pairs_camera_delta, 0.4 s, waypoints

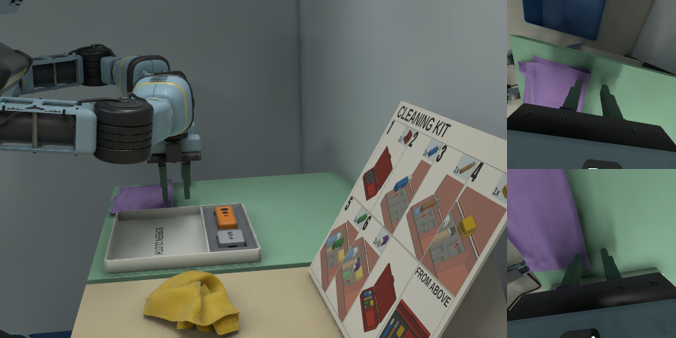R -163 52 1501, 3 97 23, 99 -6 11, 34. L -189 12 1691, 4 98 22, 99 -6 12, 34. Base. Camera 412, -4 -97 -22

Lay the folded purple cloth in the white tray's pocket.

R: position x=-19 y=+12 z=+1 rotation rx=-0.1 ry=-0.4 rz=+0.8 grip=+8 | L: position x=-16 y=+12 z=-1 rotation rx=+0.2 ry=-0.2 rz=+0.7 grip=-3 | base forward=+0 left=+0 turn_left=+0.0
